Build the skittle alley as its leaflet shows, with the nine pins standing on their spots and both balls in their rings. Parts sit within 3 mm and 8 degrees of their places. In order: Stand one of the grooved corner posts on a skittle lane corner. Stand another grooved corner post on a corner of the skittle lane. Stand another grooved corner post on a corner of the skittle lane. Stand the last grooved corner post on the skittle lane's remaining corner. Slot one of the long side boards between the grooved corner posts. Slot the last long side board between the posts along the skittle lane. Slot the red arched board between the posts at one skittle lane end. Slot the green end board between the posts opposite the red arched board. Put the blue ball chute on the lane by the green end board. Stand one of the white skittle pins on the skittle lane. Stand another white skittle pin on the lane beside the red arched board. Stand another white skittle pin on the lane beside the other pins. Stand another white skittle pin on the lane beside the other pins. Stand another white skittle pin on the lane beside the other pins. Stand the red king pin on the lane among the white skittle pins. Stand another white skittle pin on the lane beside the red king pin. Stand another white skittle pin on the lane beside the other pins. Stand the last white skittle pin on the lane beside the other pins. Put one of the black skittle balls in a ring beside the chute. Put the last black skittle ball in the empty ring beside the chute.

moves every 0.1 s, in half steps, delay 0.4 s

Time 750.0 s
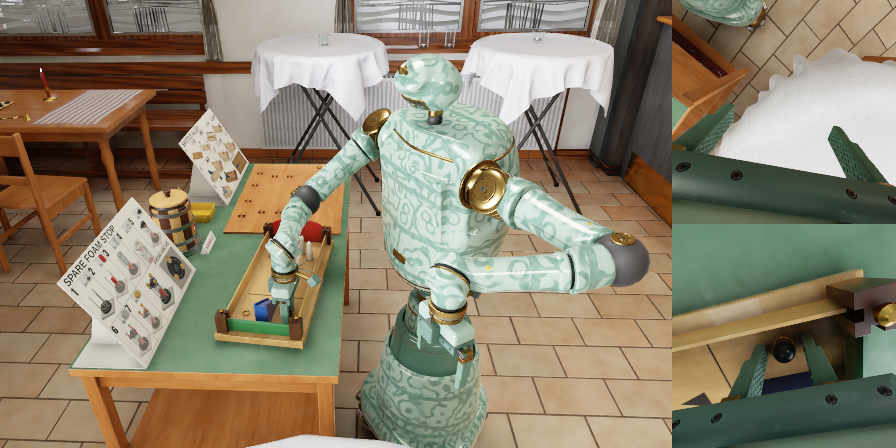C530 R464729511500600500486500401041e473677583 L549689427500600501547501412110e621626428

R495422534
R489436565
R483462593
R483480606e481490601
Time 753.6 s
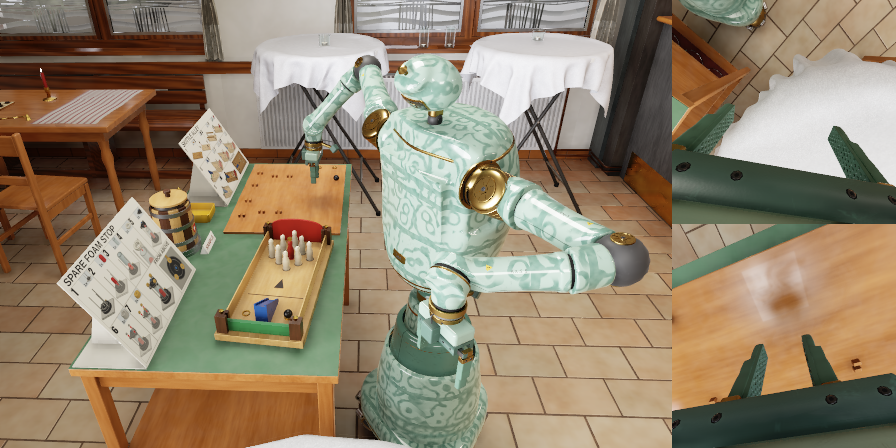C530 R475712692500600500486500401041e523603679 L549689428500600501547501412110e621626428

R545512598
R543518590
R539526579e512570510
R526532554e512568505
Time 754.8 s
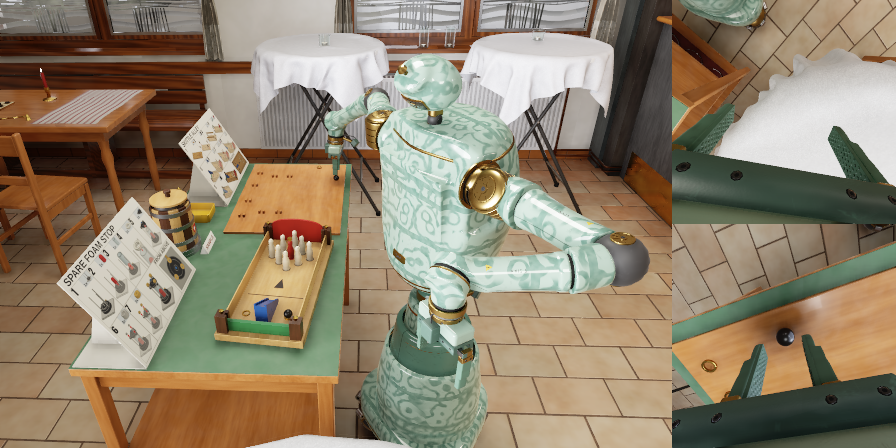C530 R494723735500600500486500401041e532632684 L549689428500600501547501412110e621626428

R497534499500500500500e503540496
R500542500e503546496
R499532498
hold
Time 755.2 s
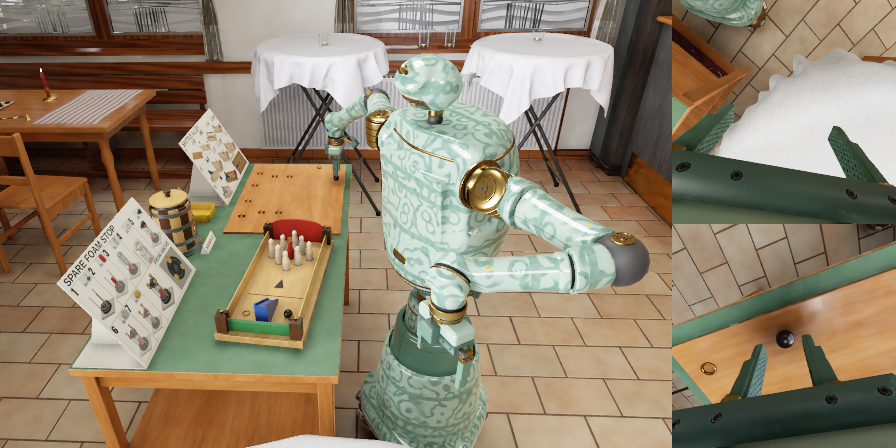C530 R494725734500600500486500401041e531633684 L549689428500600501547501412110e621626428

hold
hold
R500500500500500500460
R500500500500500500460
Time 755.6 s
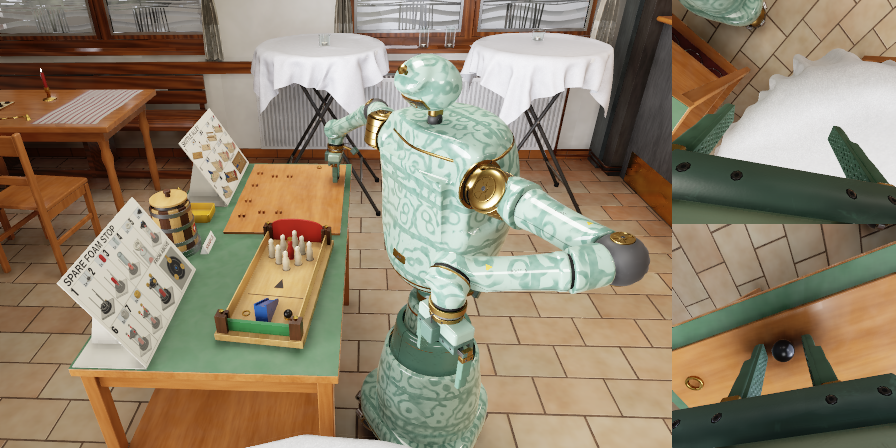C530 R494732734500600500486500401041e531641683 L549689428500600501547501412110e621626428

R500500500500500500490
R500500500500500500490
R500498500500500500490
R503482501
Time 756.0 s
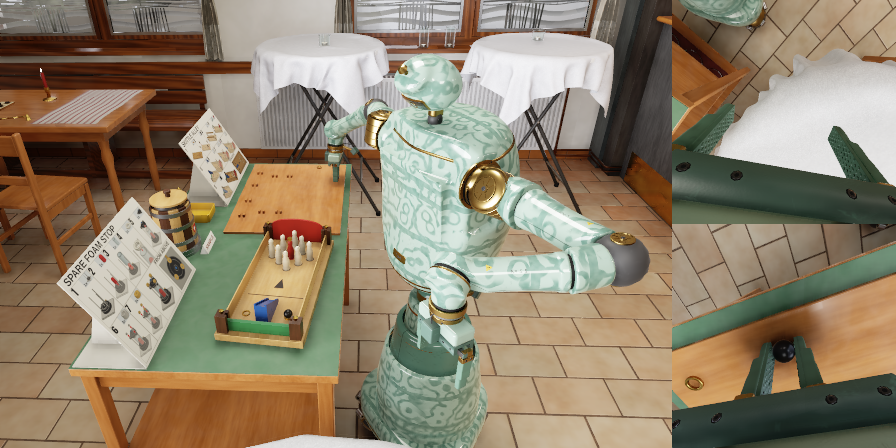C530 R494732734500600500486500401023e531641683 L549689428500600501547501412110e621626428

R502460499
R495438482
R487428459
R478442432
R470466409
R467482400
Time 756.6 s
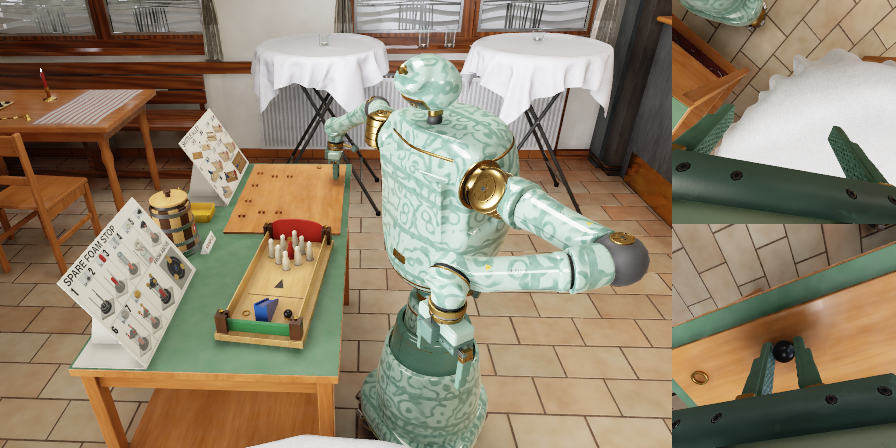C530 R494728734500600501486501401022e533638684 L549689428500600501547501412110e621626428

R468486397
R467486395e499466494
R467486395
R468488397
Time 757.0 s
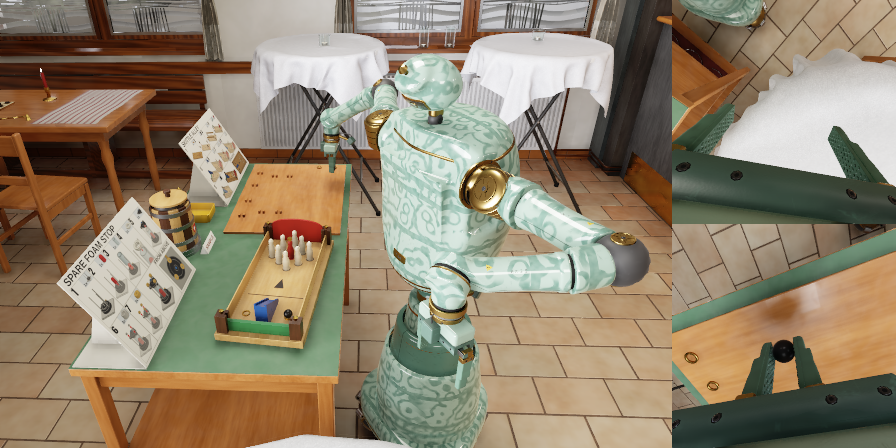C530 R489716720500600501486501401022e539623683 L549689428500600501547501412110e621626428

R470488396
R470488396e474484498
R470486396e472492499
R468486397e463496499
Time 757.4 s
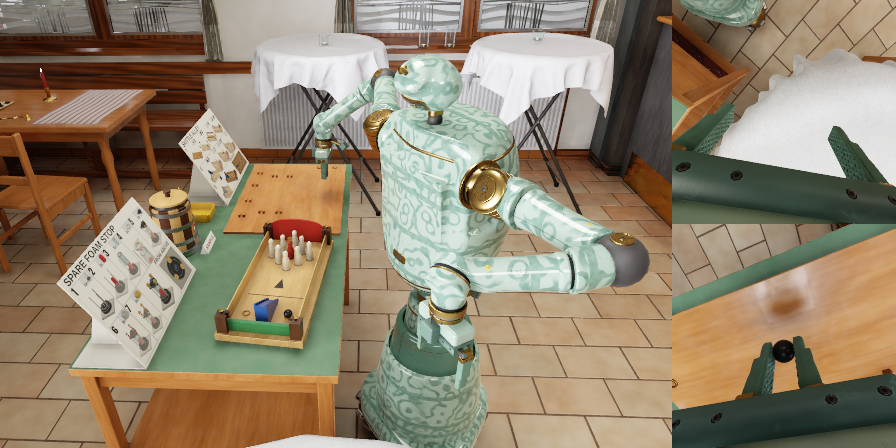C530 R482713698500600501486501401022e538614682 L549689428500600501547501412110e621626428

R468488397e456500498
R470488396e452506498
R473486397e450514499
R471486398
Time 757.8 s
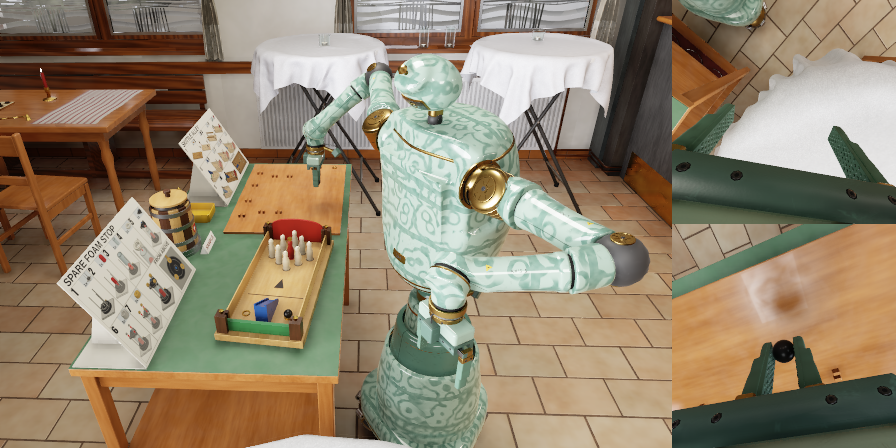C530 R476710675500600501485501401022e532610681 L549689428500600501547501412110e621626428

R471488398
R471488398
R471486398
R473486397
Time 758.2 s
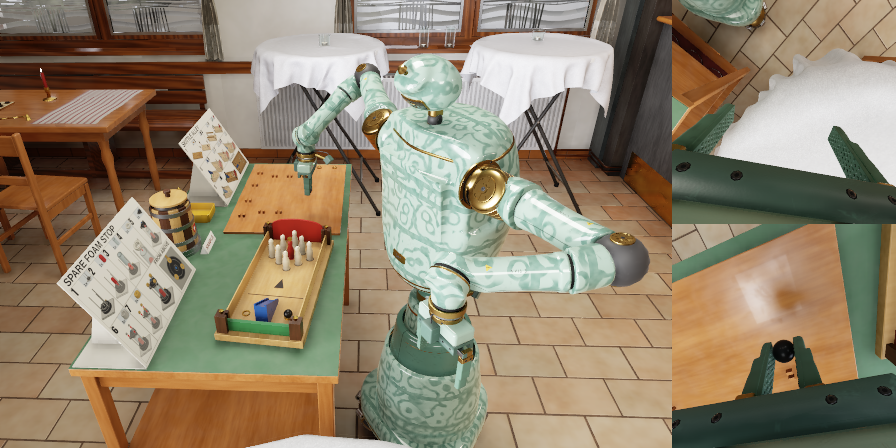C530 R469707652500600501485501401022e521611681 L549689428500600501547501412110e621626428

R473488397
R473492397
R473496397
R473502397
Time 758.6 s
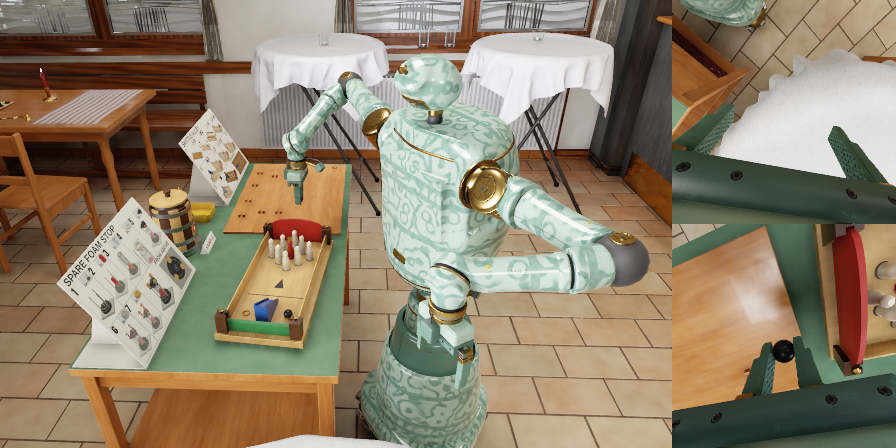C530 R463705630500600501486501401022e506618679 L549689428500600501547501412110e621626428

R475508396
R475510396498500501500e427556421
R475510396
R474512399
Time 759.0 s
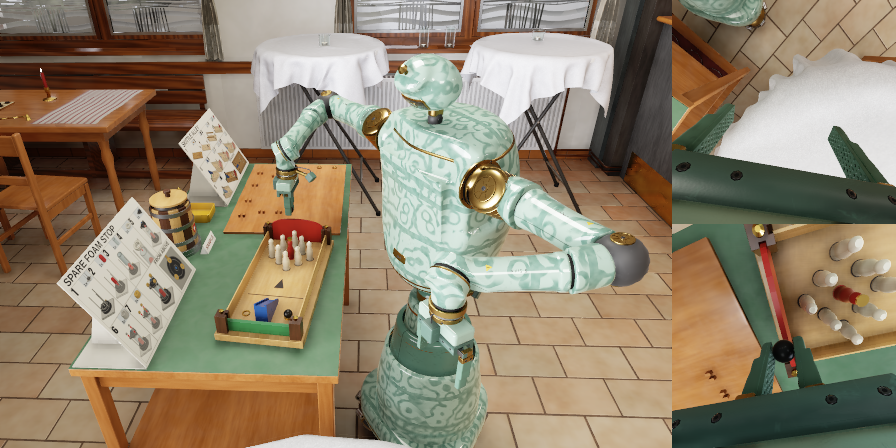C530 R457703607501600501486501401022e488633671 L549689428500600501547501412110e621626428

R475516398
R475518396
R474518399
R474520399
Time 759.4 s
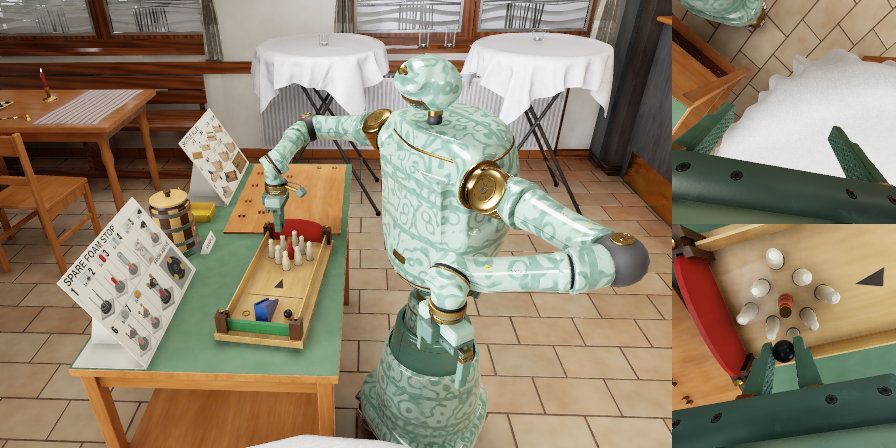C530 R451705584501600500486501401022e472646653 L549689428500600501547501412110e621626428

R476520399
R475520398
R475520398
R476520399
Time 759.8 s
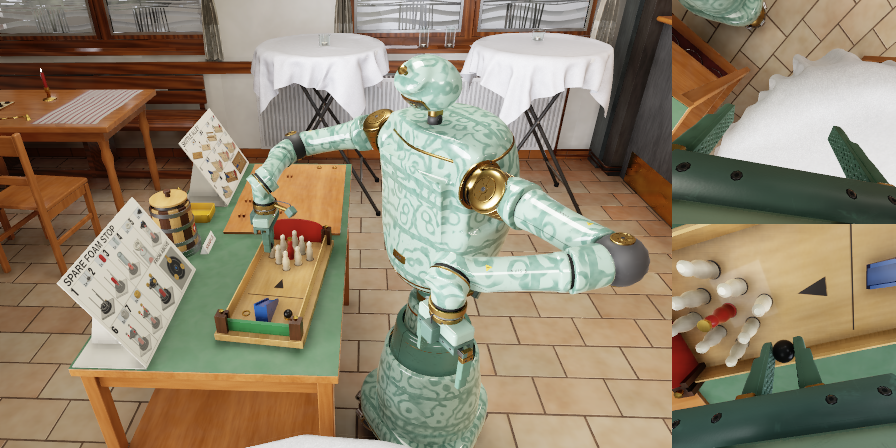C530 R446709561501600501486501401022e461654632 L549689428500600501547501412110e621626428

R475520400
R477526410
R481536422
R486540448
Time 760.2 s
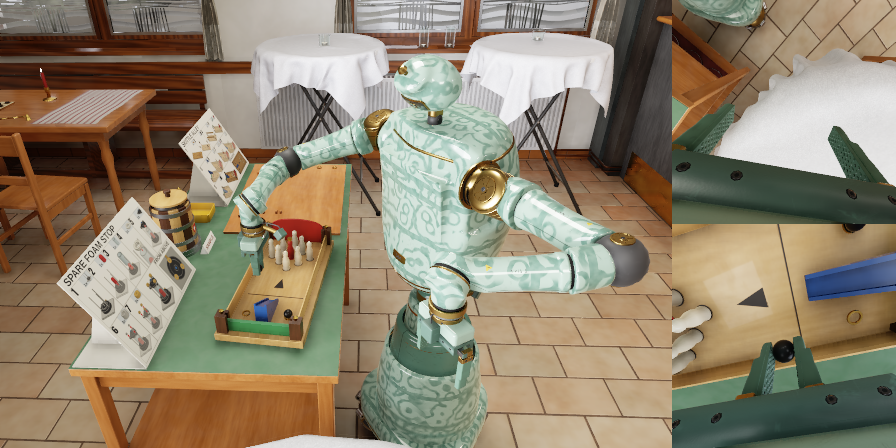C530 R440714538501600501486501401022e458658608 L549689427500600501547501412110e621626428

R491540475
R495528494
R496514502
hold
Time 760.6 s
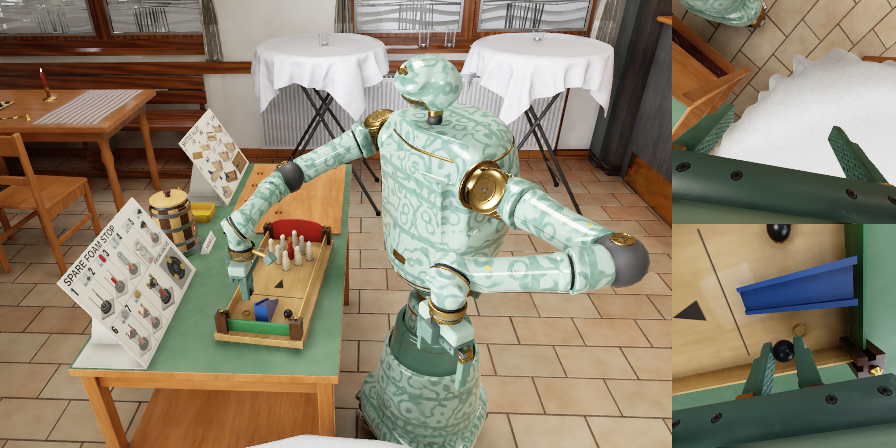C530 R436720518501600501486501401022e462659585 L549689427500600501547501412110e621626428

hold
hold
R499502503
R499506503
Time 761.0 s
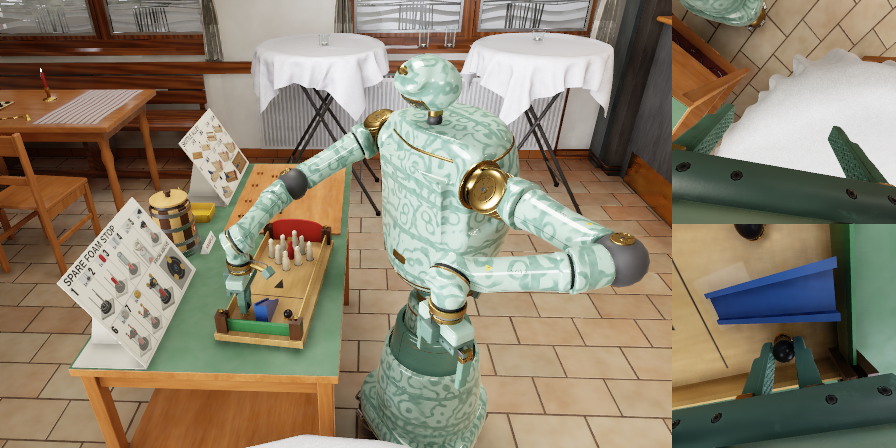C530 R435726514500600500486500401022e464661580 L549689428500600501547501412110e621626428

R501510502
R501510502
R500510500
R500510500
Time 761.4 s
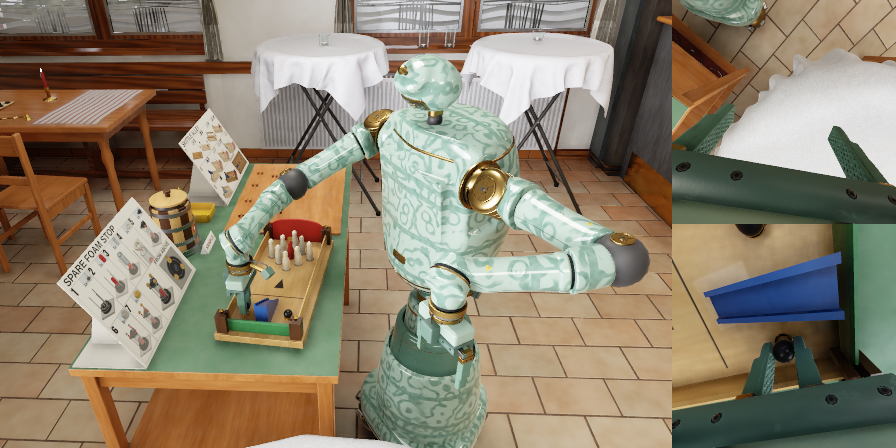C530 R435726515500600500486500401022e464662580 L549689427500600501547501412110e621626428

R500510500
R501508502
R501498502
hold
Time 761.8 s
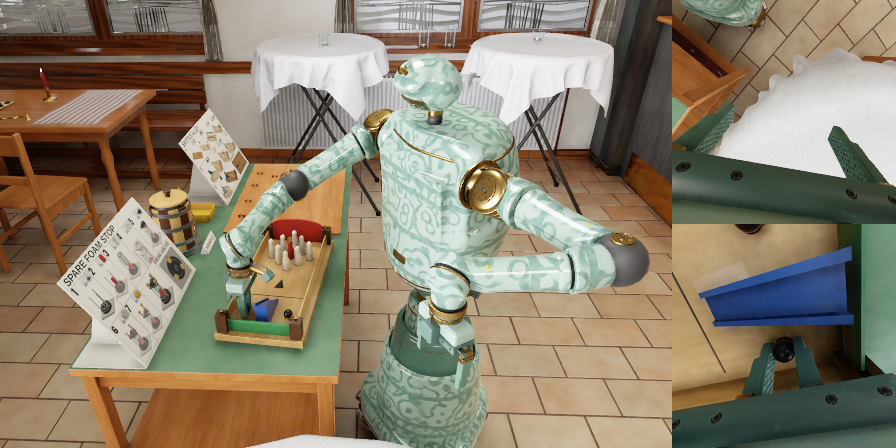C530 R435729515500600500486500401022e465663580 L549689427500600501547501412110e621626428

hold
hold
hold
R500500500
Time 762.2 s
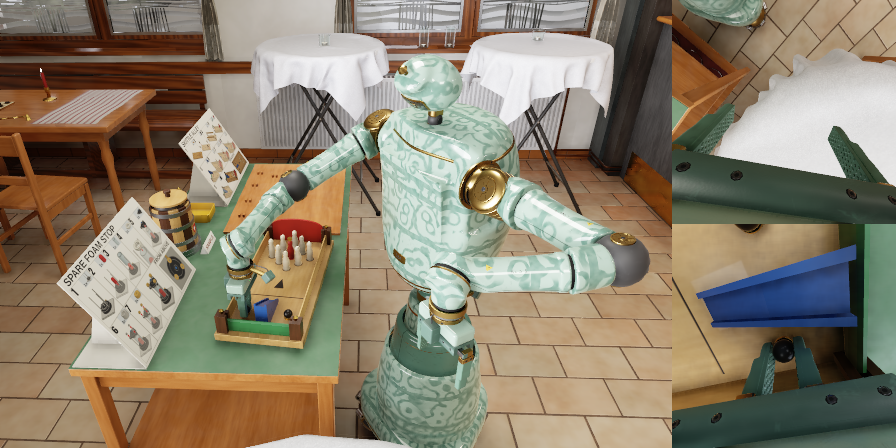C530 R435729515500600500486500401022e465663580 L549689427500600501547501412110e621626428

R500500500500500500527
hold
hold
hold
R500494500
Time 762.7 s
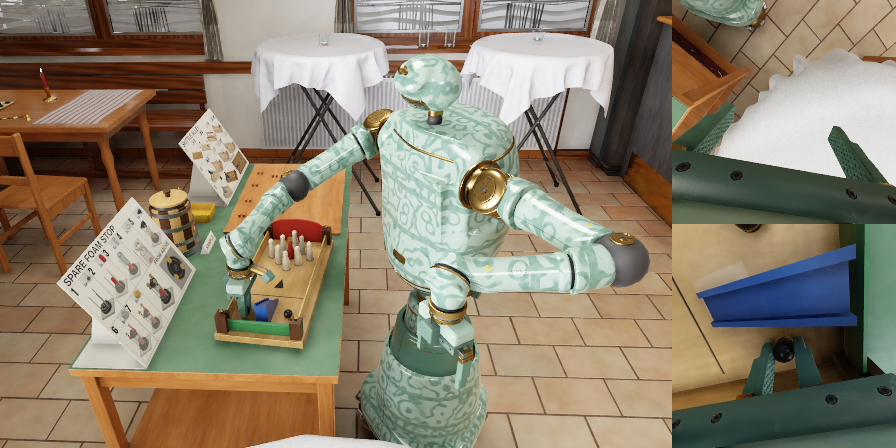C530 R435729515500600500486500401022e465663580 L549689427500600501547501412110e621626428

R501476502
R503452501
R506428499
R516416496
R540424490
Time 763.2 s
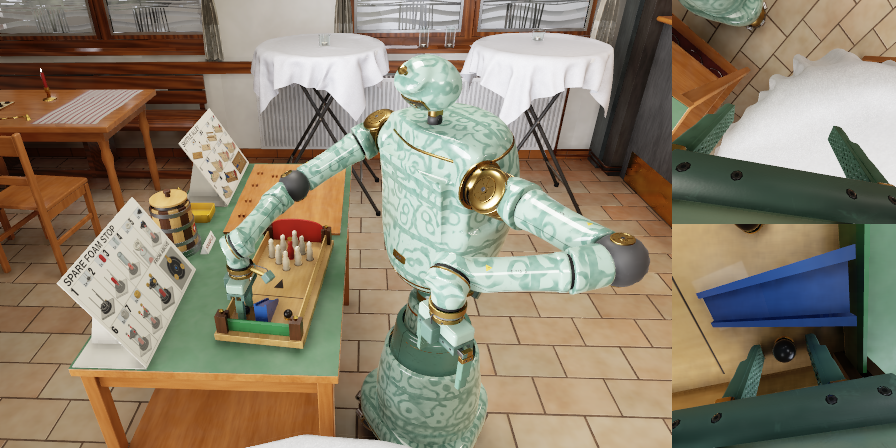C530 R435729515500600500486500401049e465663580 L549689427500600501547501412110e621626428

R568440482
R585458478
R592468474
R597474474
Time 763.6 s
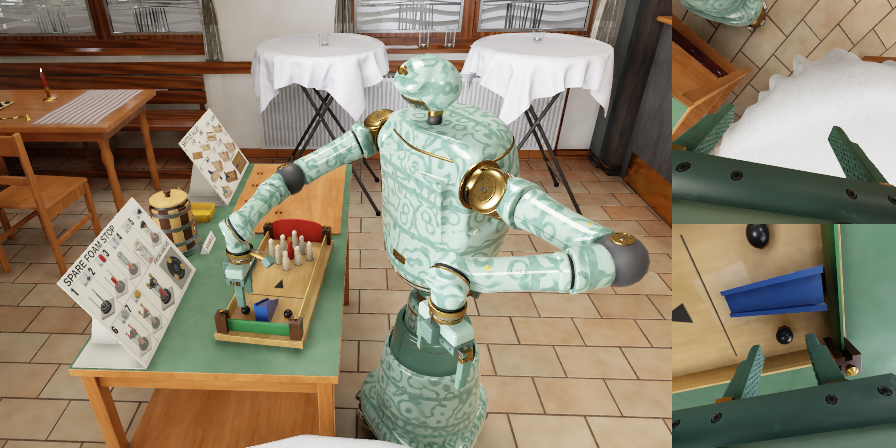C530 R436715515500600500486500401049e462657583 L549689427500600501547501412110e621626428

R597474474
R597476474
R597476474
R599474473
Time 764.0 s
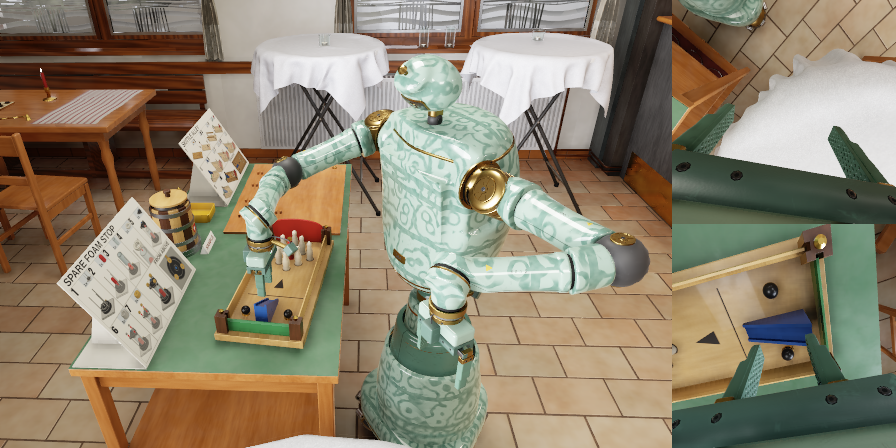C530 R453704510499600500486500401049e460653582 L549689427500600501547501412110e621626428

R595474475
R585478478
R574480481e518488461
R555484485
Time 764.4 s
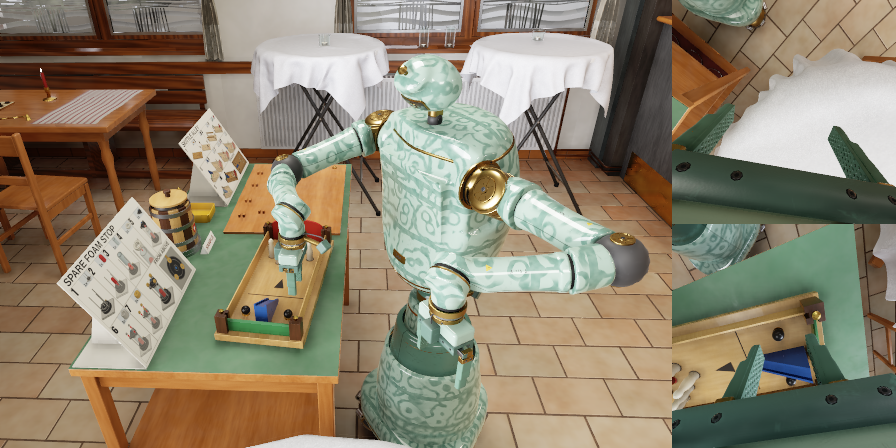C530 R474699504499600500486500401049e462649576 L549689428500600501547501412110e621626428

R537490489
R520494494
hold
hold
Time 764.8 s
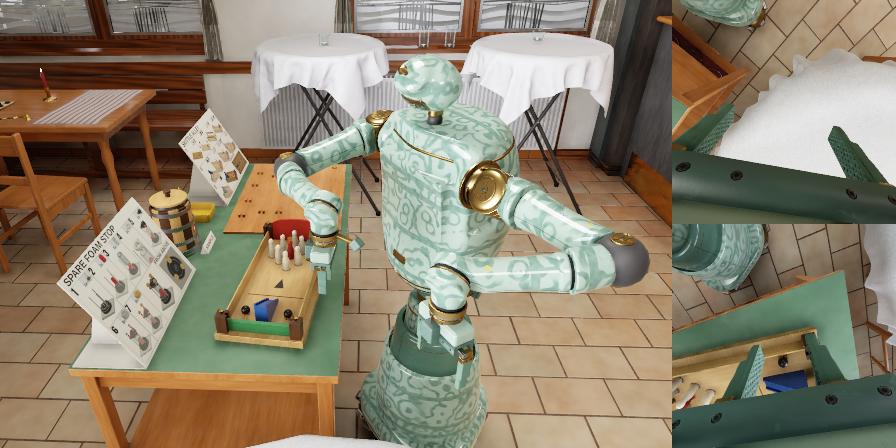C530 R492694499499600500486500401049e465644566 L549689427500600501547501412110e621626428

hold
hold
R501500502
hold
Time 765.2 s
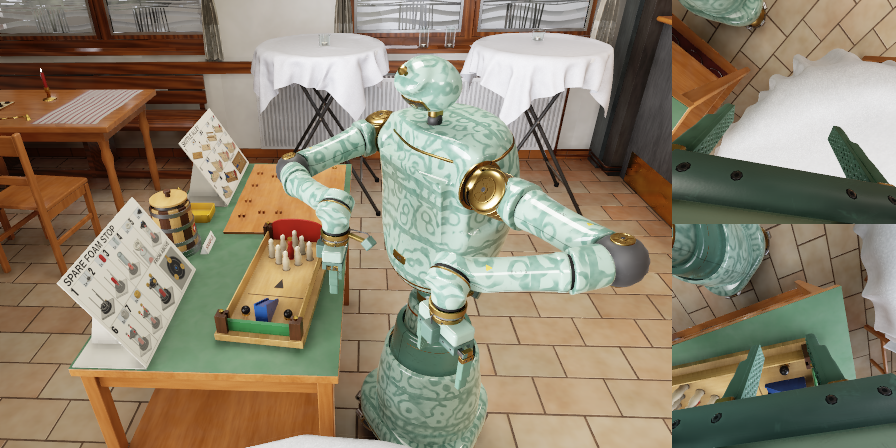C530 R498693498500600500486500401049e467643563 L549689427500600501547501412110e621626428

hold
hold
hold
hold
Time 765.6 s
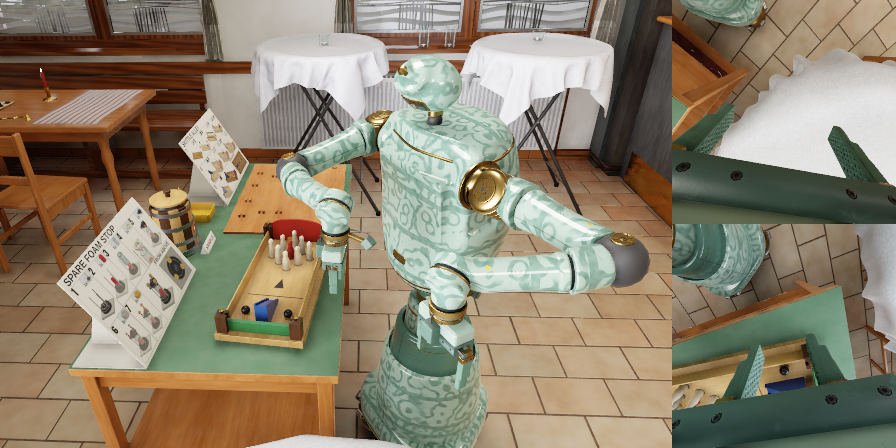C530 R497693498500600500486500401049e467643563 L549689427500600501547501412110e621626428

hold
hold
hold
hold
